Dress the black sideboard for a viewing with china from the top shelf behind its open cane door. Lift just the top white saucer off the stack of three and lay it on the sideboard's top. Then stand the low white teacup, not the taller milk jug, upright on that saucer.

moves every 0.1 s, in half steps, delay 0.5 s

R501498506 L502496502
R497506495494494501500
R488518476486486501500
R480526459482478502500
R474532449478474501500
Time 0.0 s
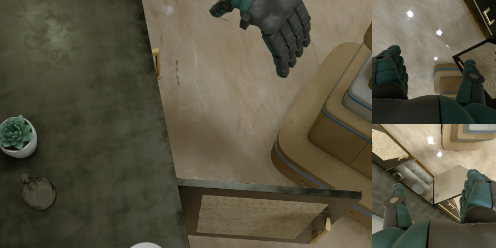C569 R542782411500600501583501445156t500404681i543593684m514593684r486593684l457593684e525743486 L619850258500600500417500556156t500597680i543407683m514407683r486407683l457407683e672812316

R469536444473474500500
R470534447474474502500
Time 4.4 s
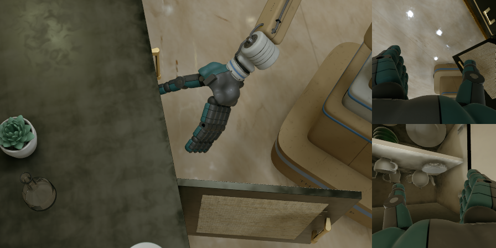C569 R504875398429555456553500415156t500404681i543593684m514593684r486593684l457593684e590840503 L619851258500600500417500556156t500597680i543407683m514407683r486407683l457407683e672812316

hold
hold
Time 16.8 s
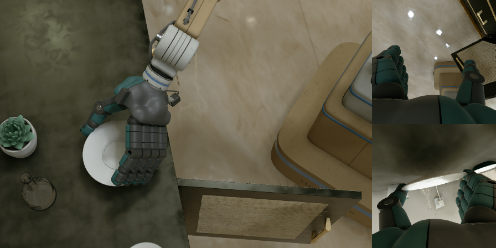C569 R464816355448558437564478426138t500417681i543580684m514580684r486580684l457580684e536800469 L619832258500600500417500556156t500597680i543407683m514407683r486407683l457407683e672790318

hold
hold
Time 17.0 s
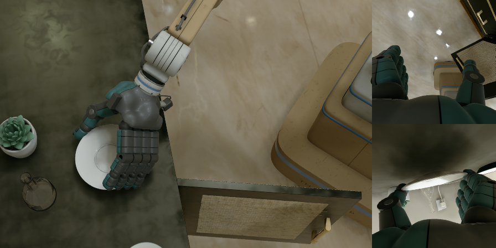C569 R461820355447558438563478426138t500417681i543580684m514580684r486580684l457580684e537801467 L619832258500600500417500556156t500597680i543407683m514407683r486407683l457407683e672790318

R502498502t500516503i500493501m500493501r500493501l500493501
R502494502t500505502i500498501m500498501r500498501l500498501
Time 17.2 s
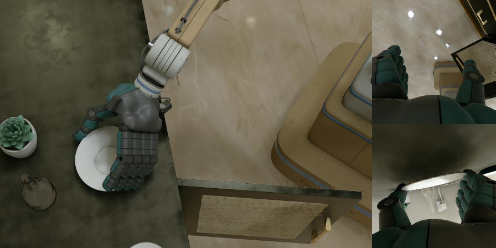C569 R461822355447557438563478426138t500417681i543580684m514580684r486580684l457580684e538803466 L619832258500600500417500555156t500597680i543407683m514407683r486407683l457407683e672790318

Rt500499500i500501500m500501500r500501500l500501500
Rt500498500i500501500m500501500r500501500l500501500
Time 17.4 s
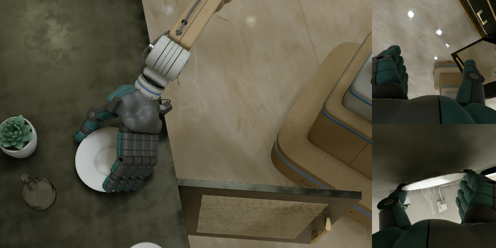C569 R461823355446557438563478425138t500417681i543580684m514580684r486580684l457580684e538803466 L619832258500600500417500555156t500597680i543407683m514407683r486407683l457407683e672790318

R502488502t500498500i500501500m500501500r500501500l500501500
R502482502t500498500i500502500m500502500r500502500l500502500
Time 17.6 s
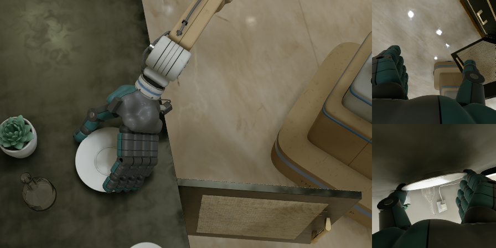C569 R461823355446557438563479425137t500417681i543580684m514580684r486580684l457580684e538803466 L619832258500600500417500556156t500597680i543407683m514407683r486407683l457407683e672790318

R504472501t500494500i500506500m500506500r500506500l500506500
R507466505t500490500i500510500m500506501r500506501l500506501
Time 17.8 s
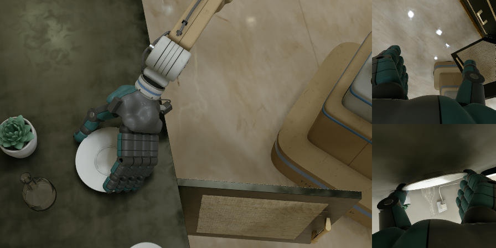C569 R461823355446558438563479425139t500417681i543581683m514581683r486581683l457581683e538803466 L619832258500600500417500556156t500597680i543407683m514407683r486407683l457407683e672790318

R510462510
R514460517i500505500m500505500r500505500l500505500
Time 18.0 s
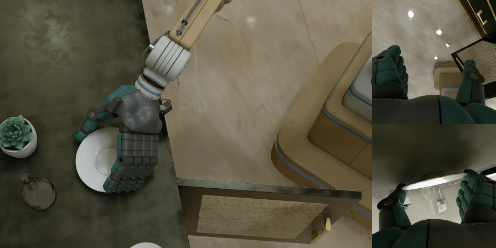C569 R461823355447558438563478425141t500415681i543582683m514582683r486582683l457582683e538803466 L619832258500600500417500556156t500597680i543407683m514407683r486407683l457407683e672790318

R520466524i500504500m500504500r500504500l500504500
R522474526t500499500
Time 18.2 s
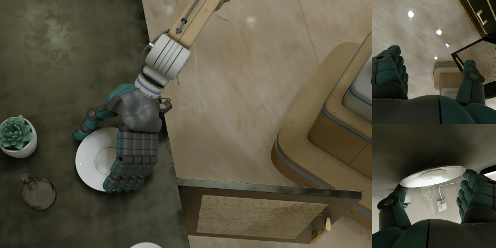C569 R461821355447558438563478425144t500414681i543583683m514583683r486583683l457583683e538802466 L619832258500600500417500556156t500597680i543407683m514407683r486407683l457407683e672790318

R517482521
R511488514
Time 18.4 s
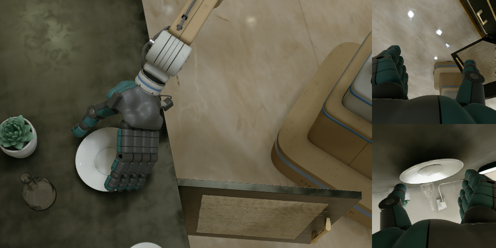C569 R461817355447558438563478425154t500408681i543588684m514588684r486588684l457588684e537801467 L619832258500600500417500556156t500597680i543407683m514407683r486407683l457407683e672790318

R508492506
hold
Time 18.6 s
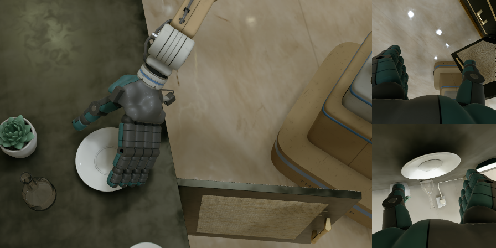C569 R463814357447558438563478425156t500404681i543591684m514591684r486591684l457591684e535799469 L619832258500600500417500556156t500597680i543407683m514407683r486407683l457407683e672790318

hold
hold
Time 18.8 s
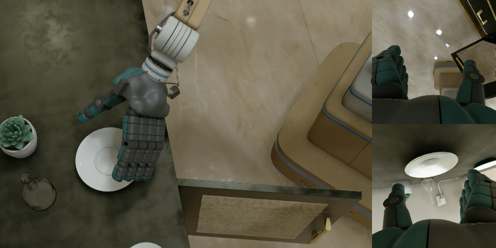C569 R465812360447558438563478425156t500404680i543593684m514593684r486593684l457593684e535796473 L619832258500600500417500556156t500597680i543407683m514407683r486407683l457407683e672790318

hold
hold
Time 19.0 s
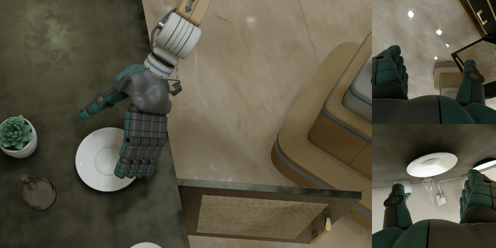C569 R466811361447558438563478425156t500404680i543593684m514593684r486593684l457593684e534795476 L619832258500600500417500555156t500597680i543407683m514407683r486407683l457407683e672790318

R503494503
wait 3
R533486511501506504500t500505500i500494500m500494500r500494500l500494500
R566478520503512505500t500511500i500489500m500489500r500489500l500489500
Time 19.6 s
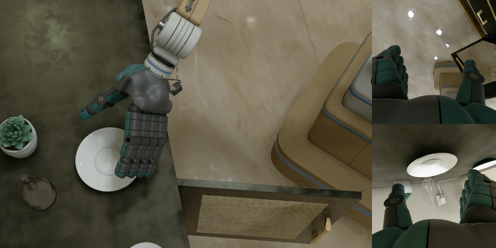C569 R466811361447558438563478425156t500404680i543593684m514593684r486593684l457593684e534795476 L619832258500600500417500556156t500597680i543407683m514407683r486407683l457407683e672790318

R587482530505516503500t500511500i500489500m500489500r500489500l500489500
R595492538507518503500t500510499i500489499m500489499r500489499l500489499
